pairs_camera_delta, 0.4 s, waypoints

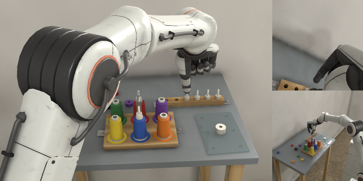R 156 -21 1010, 7 78 63, 24 -62 74, 5, tips 21 48 177, 23 85 178, 9 62 105, -14 57 94, -30 55 85. Camera 627, -5 -83 -55

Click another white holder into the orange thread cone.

position x=+1 y=+24 z=+16 grip=-5 thumb thumb_x=+0 thumb_y=+7 thumb_z=-2 index index_x=+0 index_y=-5 index_z=-1 middle middle_x=+0 middle_y=+0 middle_z=-2 ring ring_x=+0 ring_y=+0 ring_z=-2 little little_x=+0 little_y=+0 little_z=-2
